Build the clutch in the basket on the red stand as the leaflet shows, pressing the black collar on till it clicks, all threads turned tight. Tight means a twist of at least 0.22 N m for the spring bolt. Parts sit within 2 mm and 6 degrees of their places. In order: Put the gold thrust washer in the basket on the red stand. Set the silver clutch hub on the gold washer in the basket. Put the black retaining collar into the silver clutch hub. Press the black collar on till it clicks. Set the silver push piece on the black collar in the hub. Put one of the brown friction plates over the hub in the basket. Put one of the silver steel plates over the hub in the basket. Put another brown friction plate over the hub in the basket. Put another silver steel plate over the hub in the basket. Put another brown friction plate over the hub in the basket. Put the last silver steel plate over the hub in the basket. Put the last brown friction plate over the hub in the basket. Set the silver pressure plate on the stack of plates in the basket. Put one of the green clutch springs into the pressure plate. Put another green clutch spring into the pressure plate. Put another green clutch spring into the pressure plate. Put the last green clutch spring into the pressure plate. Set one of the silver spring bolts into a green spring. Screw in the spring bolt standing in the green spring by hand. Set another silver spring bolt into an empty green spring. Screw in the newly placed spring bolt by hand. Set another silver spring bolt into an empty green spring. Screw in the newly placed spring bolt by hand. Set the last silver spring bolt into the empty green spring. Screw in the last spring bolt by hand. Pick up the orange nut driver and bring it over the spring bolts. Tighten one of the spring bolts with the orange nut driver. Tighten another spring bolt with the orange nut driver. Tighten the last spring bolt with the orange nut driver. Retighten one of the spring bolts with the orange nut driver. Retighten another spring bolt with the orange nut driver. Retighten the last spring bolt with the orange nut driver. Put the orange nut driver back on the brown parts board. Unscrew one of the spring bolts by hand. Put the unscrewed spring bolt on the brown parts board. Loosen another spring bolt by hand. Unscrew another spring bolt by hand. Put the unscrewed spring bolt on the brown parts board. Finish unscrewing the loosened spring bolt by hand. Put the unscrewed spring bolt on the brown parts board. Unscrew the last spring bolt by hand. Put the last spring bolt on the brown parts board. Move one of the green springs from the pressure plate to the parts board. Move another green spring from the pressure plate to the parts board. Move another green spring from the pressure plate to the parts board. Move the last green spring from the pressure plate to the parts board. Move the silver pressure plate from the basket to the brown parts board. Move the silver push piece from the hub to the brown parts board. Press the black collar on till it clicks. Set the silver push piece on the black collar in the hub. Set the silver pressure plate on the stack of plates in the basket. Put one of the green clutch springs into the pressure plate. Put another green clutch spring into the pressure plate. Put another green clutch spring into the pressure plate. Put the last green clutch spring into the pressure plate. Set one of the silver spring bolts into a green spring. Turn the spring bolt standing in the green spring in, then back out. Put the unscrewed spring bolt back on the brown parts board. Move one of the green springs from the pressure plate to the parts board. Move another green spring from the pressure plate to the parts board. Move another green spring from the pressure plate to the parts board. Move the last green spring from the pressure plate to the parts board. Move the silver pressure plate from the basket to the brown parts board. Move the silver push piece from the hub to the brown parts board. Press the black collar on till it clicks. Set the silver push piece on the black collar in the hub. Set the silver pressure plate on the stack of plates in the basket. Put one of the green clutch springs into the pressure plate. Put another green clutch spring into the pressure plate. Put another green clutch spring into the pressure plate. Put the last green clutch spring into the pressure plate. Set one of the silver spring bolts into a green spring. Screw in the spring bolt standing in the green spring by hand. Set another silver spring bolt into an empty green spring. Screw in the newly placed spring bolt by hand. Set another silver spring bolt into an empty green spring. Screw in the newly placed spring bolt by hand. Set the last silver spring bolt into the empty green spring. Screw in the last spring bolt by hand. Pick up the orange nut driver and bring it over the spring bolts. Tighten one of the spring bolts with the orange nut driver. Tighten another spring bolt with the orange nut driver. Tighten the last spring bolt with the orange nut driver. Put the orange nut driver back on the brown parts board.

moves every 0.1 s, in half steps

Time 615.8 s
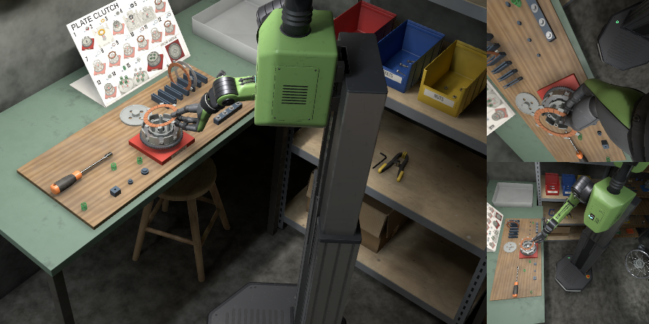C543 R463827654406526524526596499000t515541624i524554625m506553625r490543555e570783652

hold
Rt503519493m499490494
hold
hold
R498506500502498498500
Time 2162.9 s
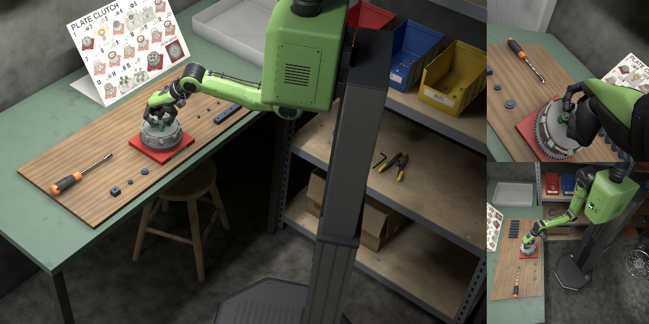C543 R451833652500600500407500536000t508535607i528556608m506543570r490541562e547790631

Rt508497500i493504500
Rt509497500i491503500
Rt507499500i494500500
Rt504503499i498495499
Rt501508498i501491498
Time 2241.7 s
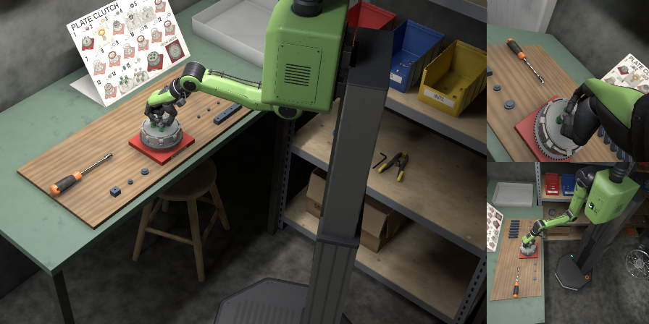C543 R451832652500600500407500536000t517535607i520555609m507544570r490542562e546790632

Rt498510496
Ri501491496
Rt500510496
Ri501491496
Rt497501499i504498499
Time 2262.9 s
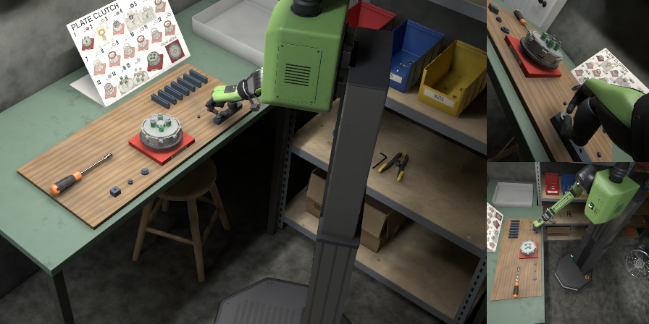C543 R495850686480596519404477518001t517534607i519555608m506545563r490543556e588769661

R502506498
R502504496
R504502496
R504502498498502498500
R500502500496508496500i500497499
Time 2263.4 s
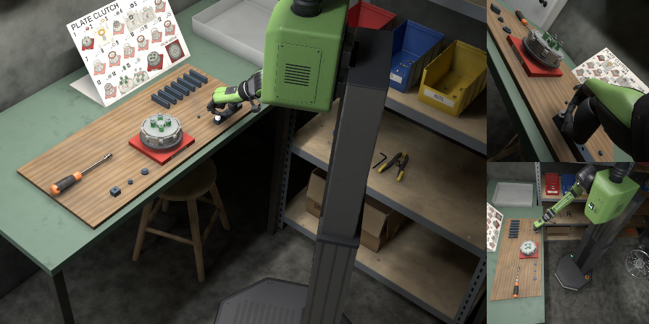C543 R496851685481596518404478519000t518539604i520551606m506545563r490543556e588770661

R498500502494512496500
R498500500494512496500t500502502i500500502m500498511r500497510
Rt500503502
hold
Rt500501499i500499499
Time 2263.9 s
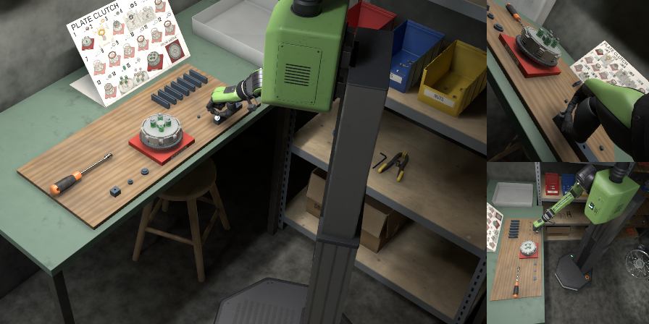C543 R495851685484597516405480526000t518540607i519552608m506543574r490540565e588770660

R500500500t500503498i500496498m500501499r500500499
Rm500500497r500500497
Ri501496498m500500497
Rt501504498i501496498m500500497r500500497
Ri501495497m500500497r500500497
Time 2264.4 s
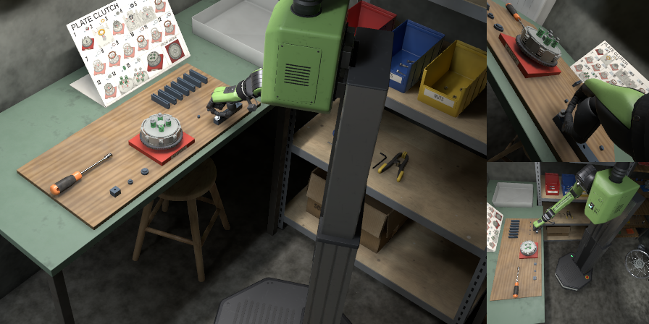C543 R495851685484597516405480526000t517540606i520551608m506543570r490540562e588770660

Rt501505497m500500497
Ri501495497m500500497r500501497
R500498500m500500497r500501497
R500494500500498500500t500502499i500499499m500500497
R500490500502496502500t500501499m500501499r500501499
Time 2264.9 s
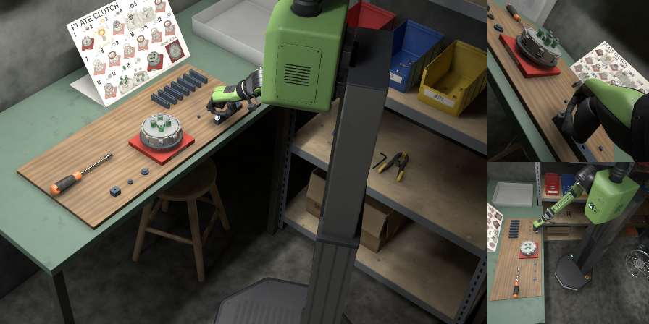C543 R495850686484597516405480525000t517540606i519551608m506544565r490541558e588770661

R500486498502494502500t500496500i499505500m500500502r500500502
R500486498t500490500i499512500m500498504r500499506
R498490498498504498500t500487500i498516500m500500507
R496496500496510496500m500501505r500500506
R494496498494514496500t500495500m500501505r500500504
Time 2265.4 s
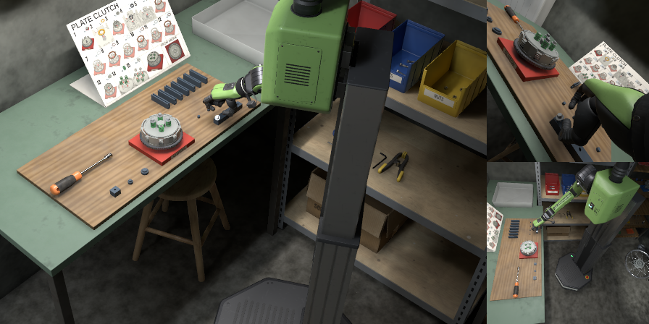C543 R495848685485598515406481527013t517527606i517567607m506544572r490541565e588768662

R494496498494514496500i500501500
R494498498494514496500
R494498498494514496500t500501500i500499500
R494496498494516494500
R496496498494514494500
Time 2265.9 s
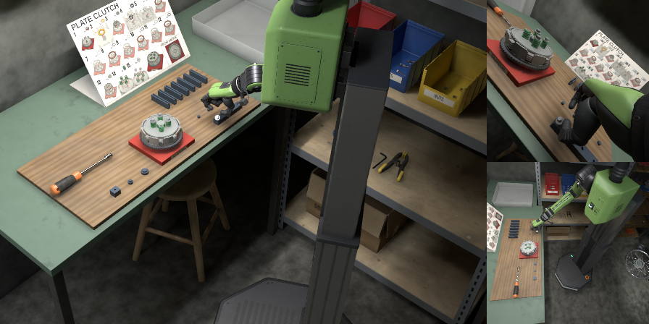C543 R494847685491599511409487540013t517527606i517567607m506543574r490540566e586770661

R496498496494514496500
R496496496494514496500
R496494498494514496500
R496494498494514496500
R498496498494514496500
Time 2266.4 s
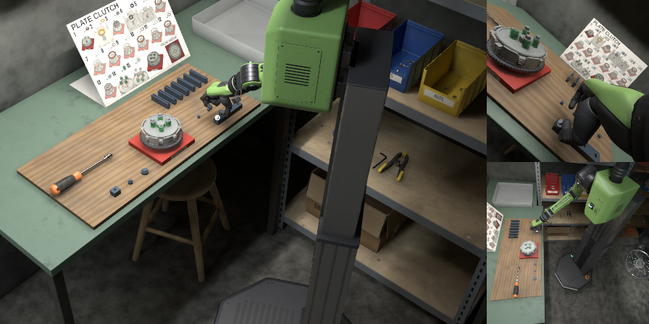C543 R493846684495600507415492552013t517527606i517567607m506543574r490540566e585772660

R498496496494514496500
R498494496494514496500
R496494496494516496500
R498494496494516496500
R498494496496514496500
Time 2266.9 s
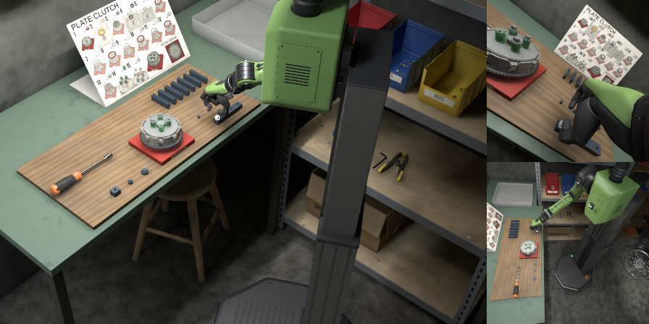C543 R493844683498600502423498563013t517527606i517567607m506543574r490540566e583773659

R500494496496512496500
R498496498498510496500
hold
hold
R502500498500500500500
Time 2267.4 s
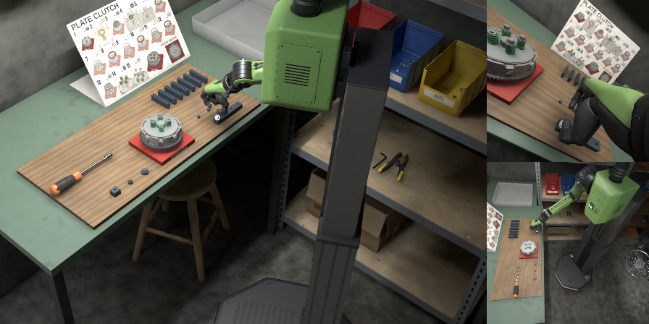C543 R492844683500600500426500568013t517527606i517567607m506543574r490540566e581774659

hold
hold
hold
hold
R500500500502496498500t500504500i500496500
R500502500504492496500t500502499i500498499m500500499r500500499
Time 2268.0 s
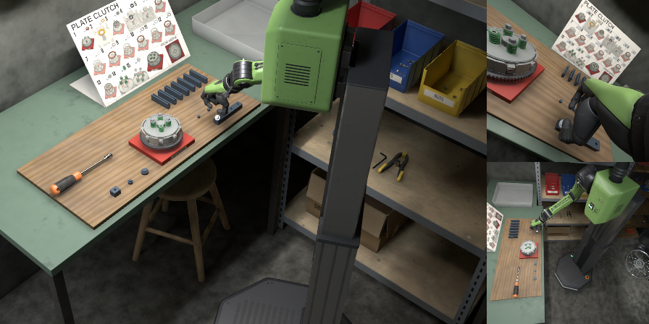C543 R493844682501600501425500566010t517529606i517565608m506543574r490540566e582774659

R500504500506488494500t500502500i500497500m499500500
R500504498507486490500t500499500i500499500
R500504498509484487500t500502499i500497499m500500498r500500498
R500504498509482489500t500499500i500499500m500500501r500500501
R500504498509482489500t500502500i500497500m501500500r501500500
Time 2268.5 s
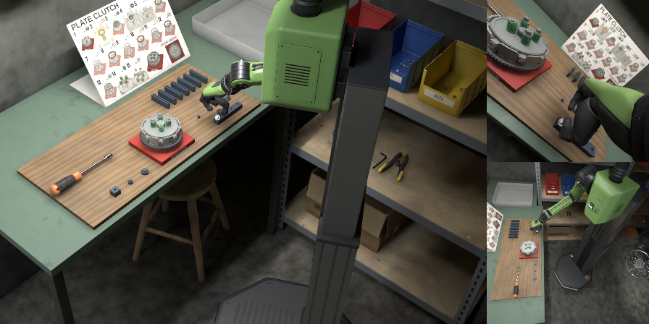C543 R493845683509599509417503556008t517530605i518563607m506543573r490540565e580776657

R500504498509484489500t500501501i500500501m500500502r500500501
R500504498507484490500t500502500i500499500m500501500
R500504498507484490500t500500501i500501500m500501501
R500504498507482488500
R500504498509482487500
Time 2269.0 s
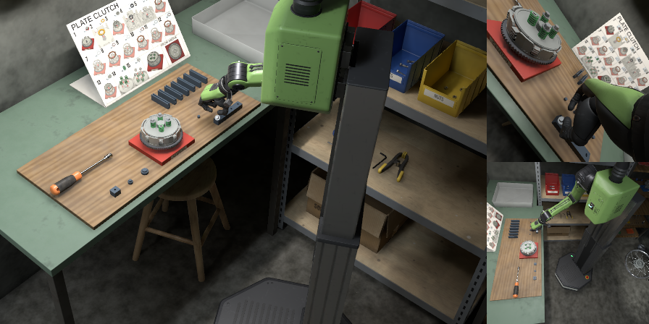C543 R493846683517597518410508543007t517531607i518563608m506544574r490540566e578777656

R500504498507482490500
R500502500507484490500
R500502500507484490500
R498502498507482490500
R498502496507482490500
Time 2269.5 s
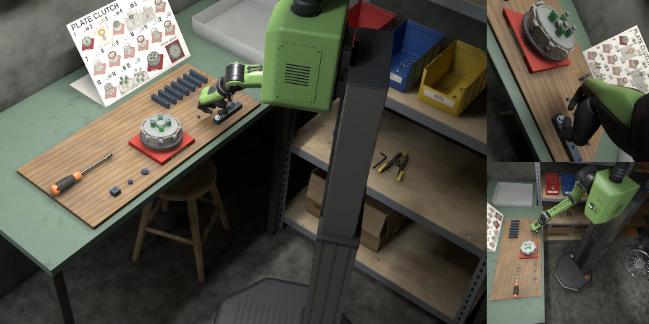C543 R493846683522593528405514529007t517531607i518563608m507544574r490540566e576779654

R498502498507482488500
R500502498507482488500
R498502498507482490500
R498502498507482490500
R498502498507482490500
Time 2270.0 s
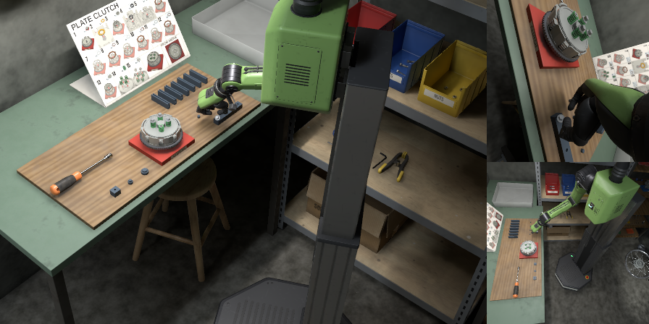C543 R493847683526589538404522515007t517531607i518563608m507544574r490540566e574780653

R498502498505482490500
R498502498505484490500
R498500498506486492500
R498500498504490494500
R498500500502494496500
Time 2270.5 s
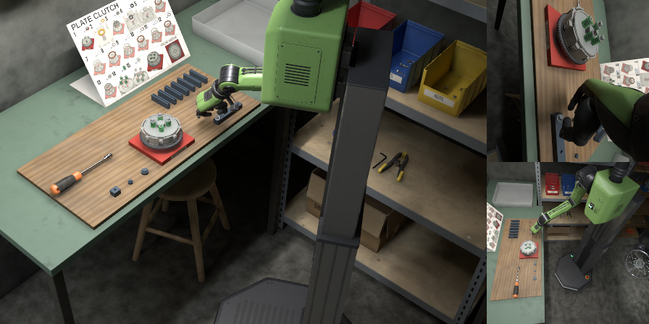C543 R493847683528585545404529504007t517531607i518563608m507544574r490540566e572782651

hold
hold
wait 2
R504508500
R506514500
R508518502
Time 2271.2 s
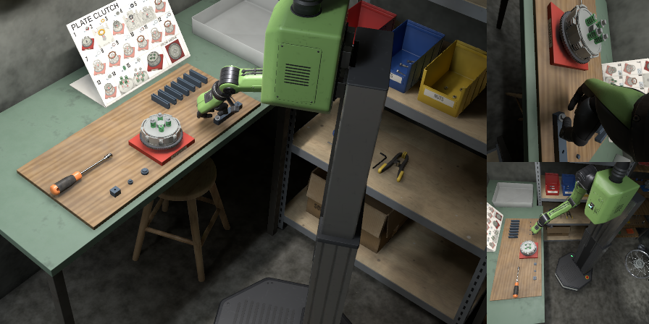C543 R493849683528585545405530504007t517531607i518563608m507544574r490540566e572782651

R506518504
R504514506
R502510504
hold
R500502500
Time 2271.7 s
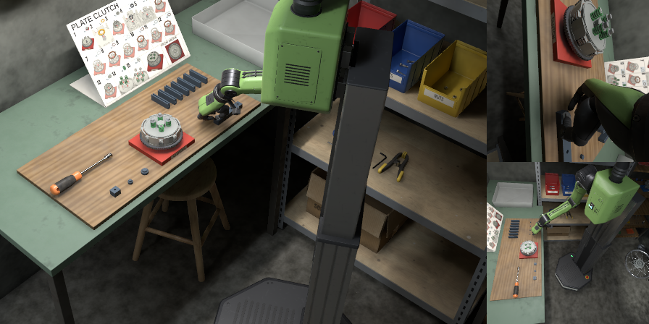C543 R494852684528585545405530504007t517531607i518563608m507544574r490540566e572782651

hold
Rt500505499i500495500
hold
hold
Rt500502500i500495500
Ri500495500
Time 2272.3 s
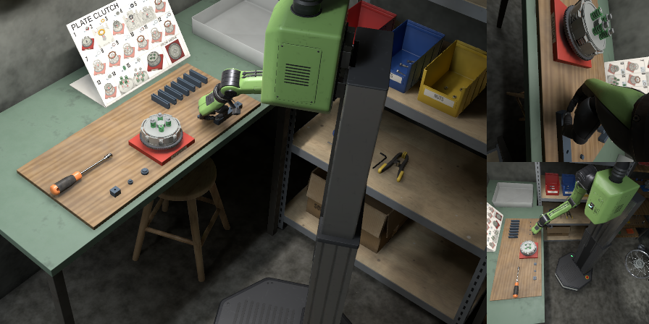C543 R494852684528585545405529504000t517536606i518557608m507544574r490540566e572782651

Rt500498500i500499500
Rt500500498i500499498m500500499
Rt501503497i501497497m500500497r500500497
Rt501502498
Rt501503499i501496499m500500497r500500497
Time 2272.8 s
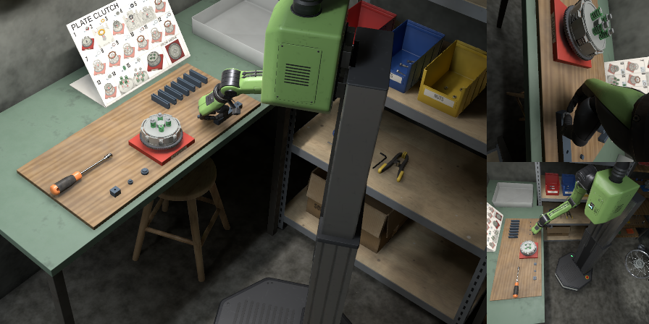C543 R494852684528585545405529504000t518535605i519556607m507544572r490540563e572782651

Rm500500497r500500497
Rt500504499m500500497
Ri500496498m500500497r500501497
hold
Rt500505498m500500497r500501497
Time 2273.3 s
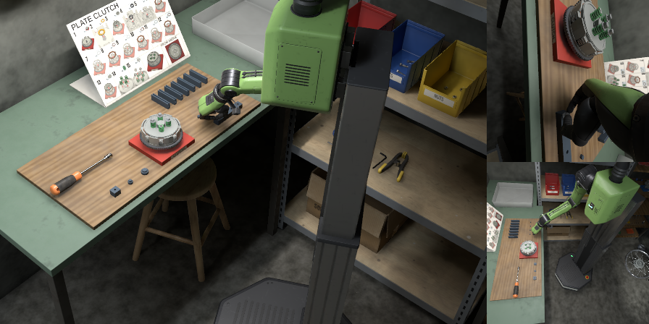C543 R494852684528585545405529504000t518535606i519556607m507544568r490541559e572782651

hold
Ri501495498m500500497r500501498
hold
Rm500501498r500501499
R502500502500500502500
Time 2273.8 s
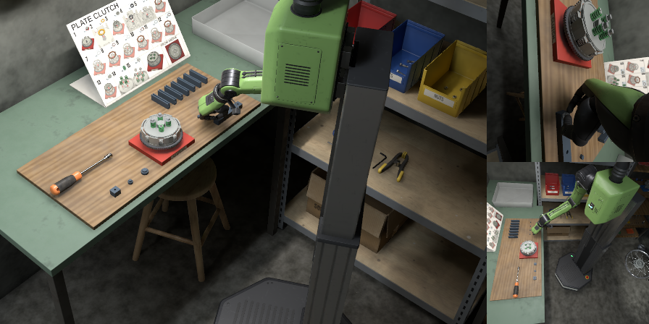C543 R494852684528585545404529504000t517535606i519556608m507545564r490543556e572782651

R502500502498504504500
R502500502496508508500
R502500502497510510500
R502500504497510510500
R502500504495510512500
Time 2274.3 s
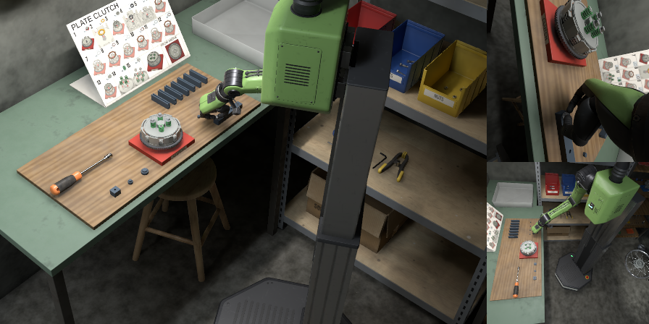C543 R494851684524588541403522510000t517535606i519556608m507545563r490543556e574781652

R502500502495512512500
R502500502495512512500
R502500502495510510500
R502498502495510510500
R502498502495512510500
